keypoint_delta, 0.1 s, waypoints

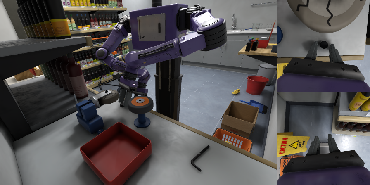R -51 496 784, -28 87 -41, -87 -5 50, 30. L -105 351 596, -33 91 -24, -59 0 80, 40. Base. Camera 1252, -4 45 89, 100 8 0

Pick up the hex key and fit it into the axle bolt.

R499500501503498499502499498 L503468501499500500499500500 B500500499
